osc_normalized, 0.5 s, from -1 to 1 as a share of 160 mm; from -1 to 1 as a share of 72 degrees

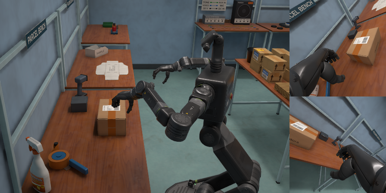R 436 -243 232, 38 11 -92, 89 21 40, 59, tips 15 10 124, 21 83 125, 4 84 125, -12 84 122, -28 86 109. L 419 333 272, 26 -5 -97, -95 16 -26, 59, tips 15 -9 124, 21 -83 125, 4 -84 125, -13 -84 121, -28 -87 109. Base. Camera -265 1585 1012, 37 -83 -42, -91 -42 3

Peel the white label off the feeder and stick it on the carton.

[-0.088, -0.457, 0.217, -0.025, 0.090, -0.040, -0.24, 0.000, 0.000, 0.000, 0.000, 0.000, 0.000, 0.000, 0.000, 0.000, 0.000, 0.000, 0.000, 0.000, 0.000, 0.000, -0.006, 0.001, 0.002, 0.000, 0.000, 0.000, -0.24, 0.000, 0.000, 0.000, 0.000, 0.000, 0.000, 0.000, 0.000, 0.000, 0.000, 0.000, 0.000, 0.000, 0.000, 0.000, 0.000, 0.000, 0.000]
